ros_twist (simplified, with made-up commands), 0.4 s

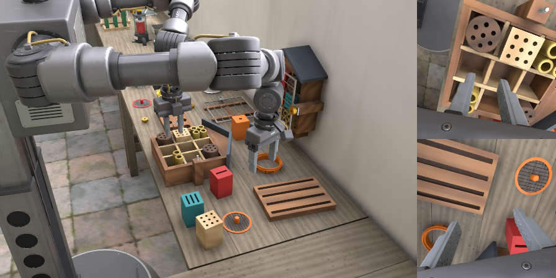R 581 -197 948, 0 0 -100, -87 -49 0, 74. L 367 48 936, 0 -1 -100, 98 21 0, 32. Base. Camera 231 -1013 1585, 19 82 -54, 97 -23 0

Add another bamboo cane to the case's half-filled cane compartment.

right_twist: {linear: {x: 0.000, y: 0.000, z: 0.000}, angular: {x: 0.00, y: 0.00, z: 0.00}}
right_gripper: {position: 0.074}
left_twist: {linear: {x: 0.002, y: 0.226, z: 0.002}, angular: {x: 0.01, y: 0.00, z: 0.26}}
left_gripper: {position: 0.036}
cmd_vel: {linear: {x: 0.000, y: 0.000}, angular: {z: 0.000}}
